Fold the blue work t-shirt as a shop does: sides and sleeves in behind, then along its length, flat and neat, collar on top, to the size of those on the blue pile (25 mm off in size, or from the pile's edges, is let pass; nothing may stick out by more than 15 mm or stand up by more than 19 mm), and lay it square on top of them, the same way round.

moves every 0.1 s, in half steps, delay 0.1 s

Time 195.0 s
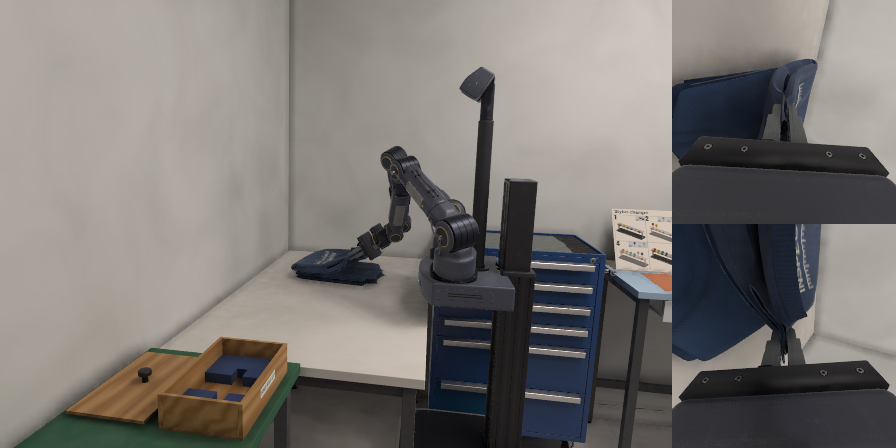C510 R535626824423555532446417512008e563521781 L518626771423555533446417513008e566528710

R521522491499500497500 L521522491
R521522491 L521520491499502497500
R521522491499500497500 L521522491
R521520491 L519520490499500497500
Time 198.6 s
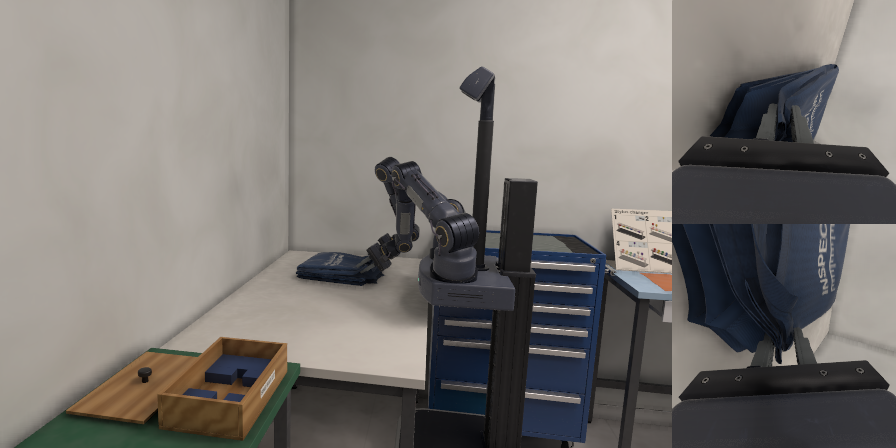C510 R545638821425559531442419513026e558532788 L528638767426559532443419515025e568533714

R498492499 L498494499
R501494498 L501496498
R507498495499500497500 L507498495499500497500
R515500495 L515500495
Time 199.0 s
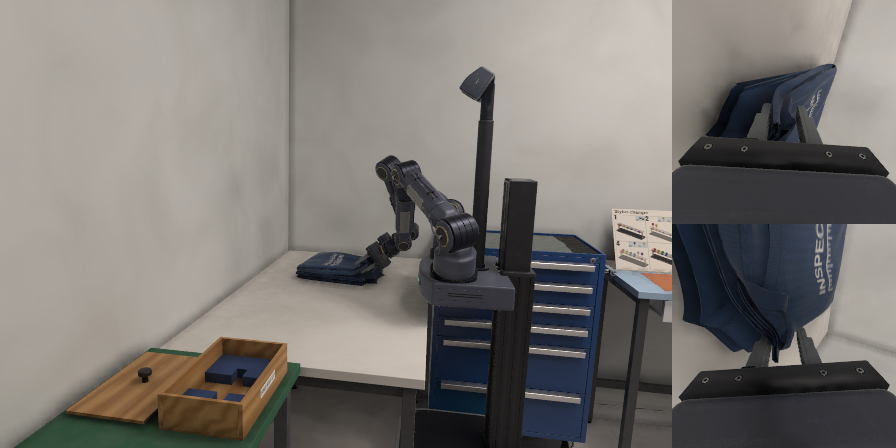C510 R545636821425559531442419513034e559531788 L528636768426559532443419515034e567532714

R517500494499500495500e499498495 L520500493499500495500
R523500492498500492500 L525502493498500492500
R527500490498500492500 L526500492498500492500
R529500489497500489500 L527500490497500489500
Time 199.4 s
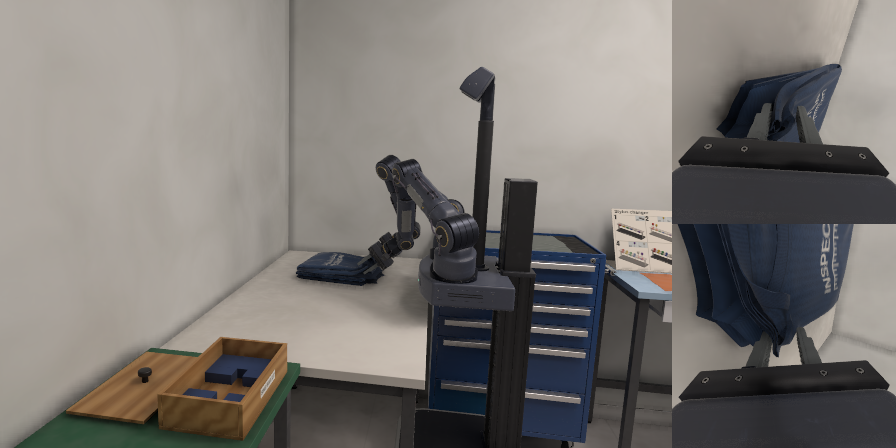C510 R548637820428562531439422514034e559530787 L532637767428562531439422516034e568531713

R533500491496500486500 L531500490496500486500
R529500489496500484500 L532500489496500484500
R529500489496500484500e505480484 L529500489496500484500
R524498491496500484500e507478481 L524500491496500484500
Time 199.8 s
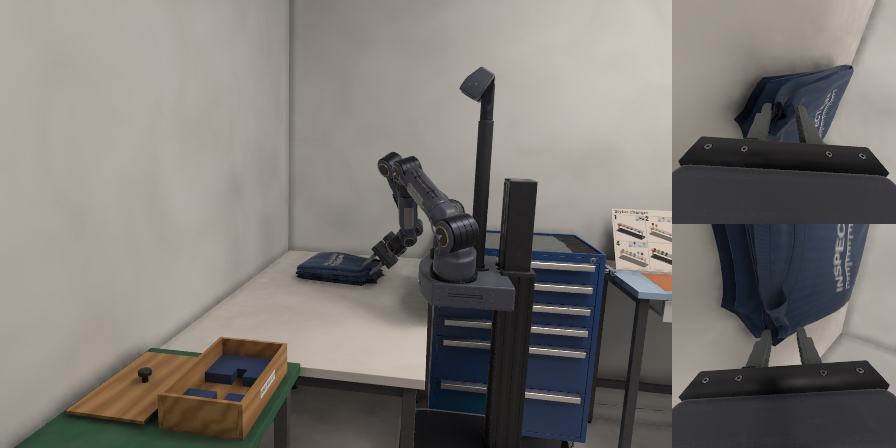C510 R554637819434569529432428516034e561527786 L537637765434569530433428518034e567528711

R520496493494500483500e510472478 L518496492494500483500
R516490493494500483500e517466475 L516490493494500483500
R515484495496500484500e523460472 L515484495496500484500
R512480495496500484500e529456470 L512480495496500484500
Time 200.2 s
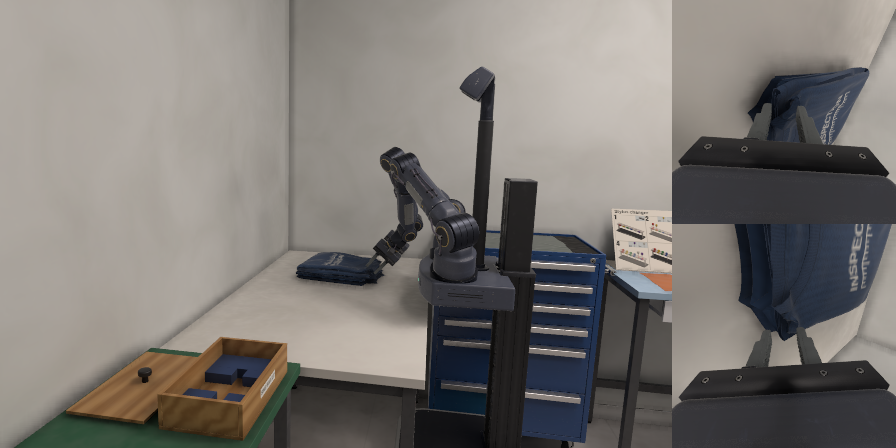C510 R558637818443578526424438519034e563521782 L541637764443578527424438521034e565525707

R510478494494500483500e533456471 L511480497496500484500
R506478497494500483500 L506478497496500484500
R506480497494500483497 L506480497494500483500
R504480498494500483497 L501478498494500483500
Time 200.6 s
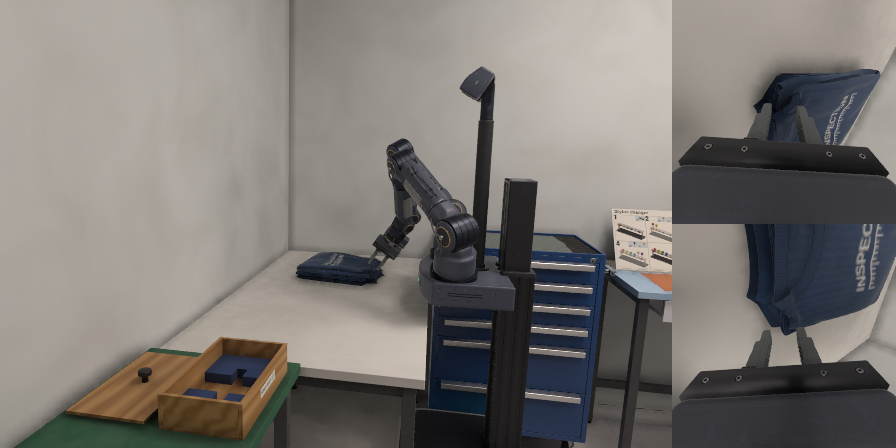C510 R560633817452585523417448521034e570512776 L543633763452585524418448522034e561522702

R501480498496500484500 L501480498496500484497
R499478497496500484500 L498480499496500484500
R498478499496500484500 L498480499496500484500
R496478502497500485500 L496480500495500485500
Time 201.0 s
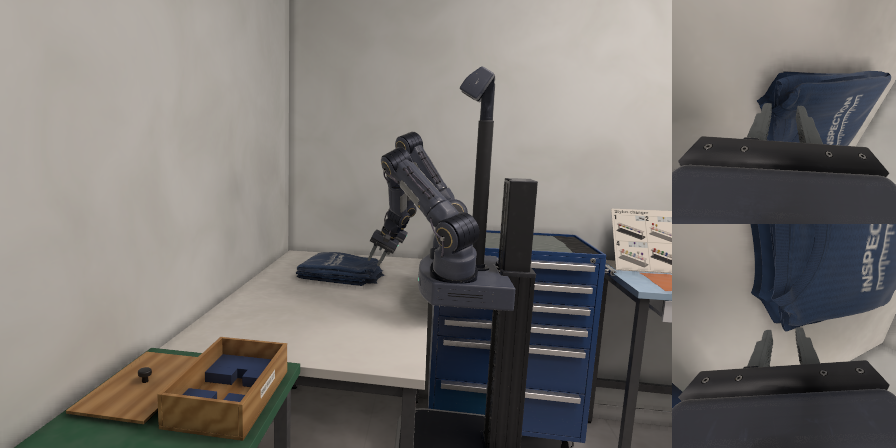C510 R560629817463591519412459523031e579505772 L543629763463591521412459524034e555521696

R497482501498500487500e500494477 L498482499495500488500
R497488498498500492500e490500478 L498486499498500492500
R498490499497500494500e484504479 L498490499500500493500
L498494499
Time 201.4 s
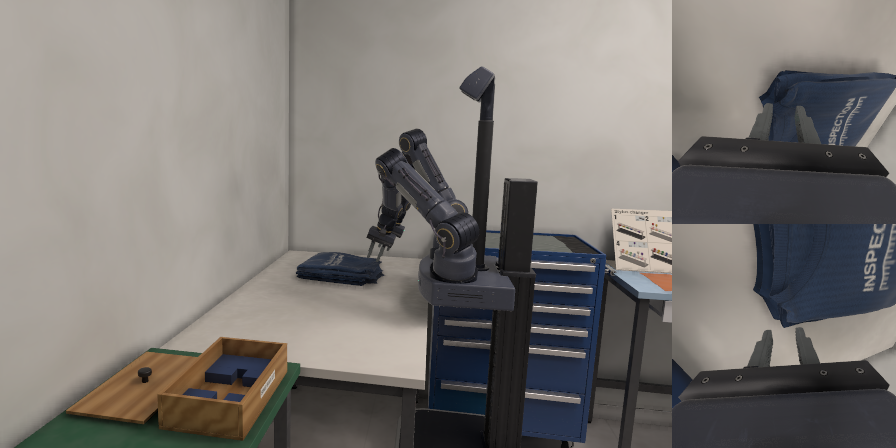C510 R559625817471594517408467524031e580502768 L543625764471594518409468525031e550522692

hold
hold
hold
hold
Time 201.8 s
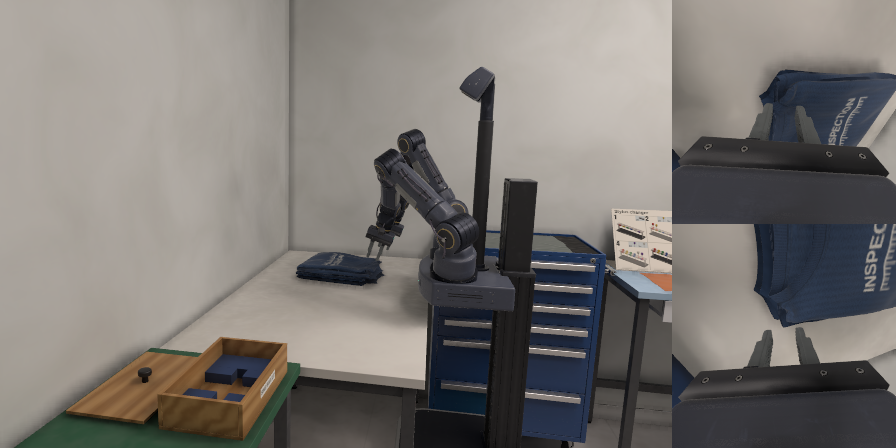C510 R559625818473595516408469524031e579503766 L542625764473595518408469525031e549523691

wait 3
R497496498501498498500
R491494499501494498500
R486492501502488497500
R482492503500486496500e472512481
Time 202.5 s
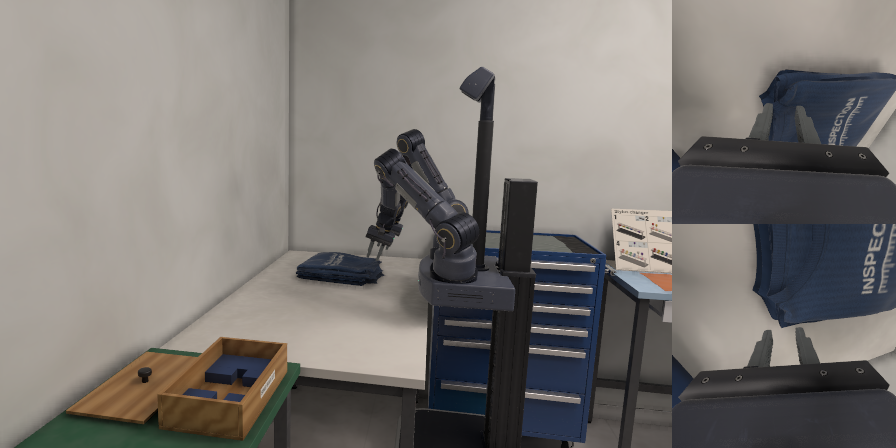C510 R557624818473595516407470521031e578503765 L542625764473595518408469525031e549523691

R477490503500484496500e459520474
R475488504500482496500e457522470
R472488505503480495500e463522476
R468488507501478494500e464524479
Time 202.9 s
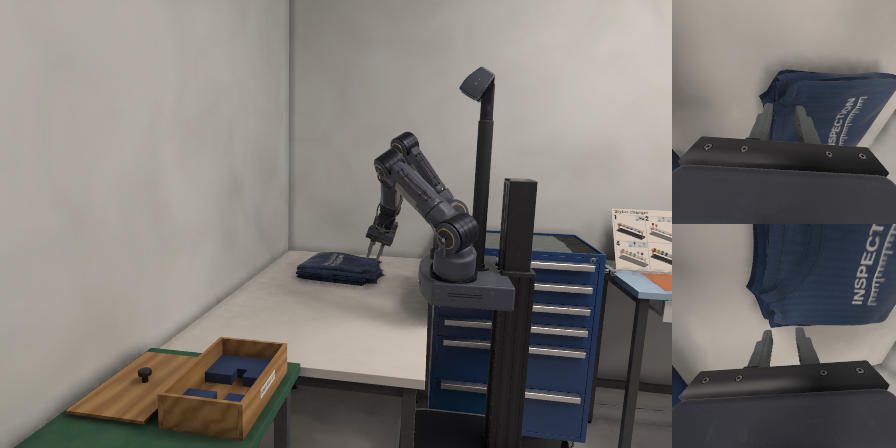C510 R553623819474596514404473511031e571506761 L542625764473595518408469525031e549523691

R464488507501474494500e468522484
R463488508501472494500
R461486507502470492500
R461488507502472492503
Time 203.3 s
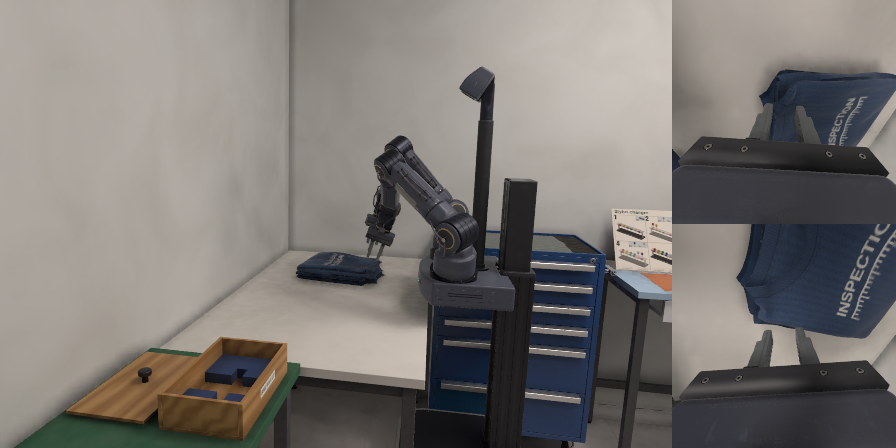C510 R545621821477597510403478491031e565510757 L542625764473595518408469525031e549523691

R461490507502472492500
R461492507501472494500
R463494508500470493500
R463496508502470492500
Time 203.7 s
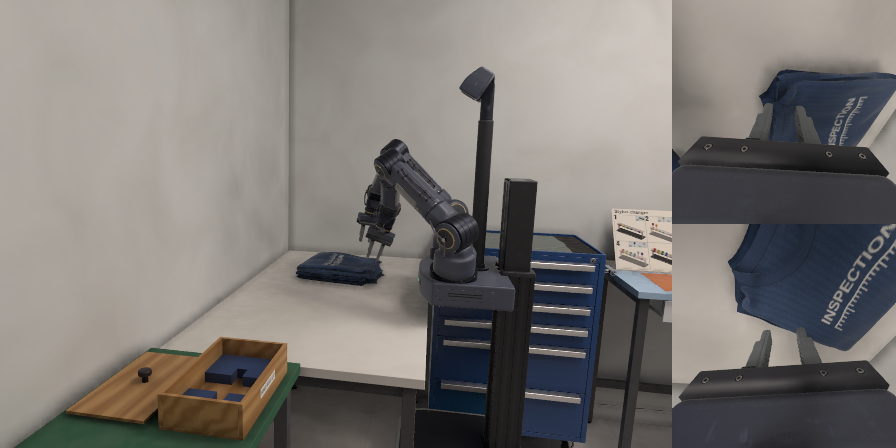C510 R536619823481598507406484471034e561514757 L542625764473595518408469525031e549523691

R463498508502470492500
R462498506501470494500
R464498507500472496500
R463498504500470496500
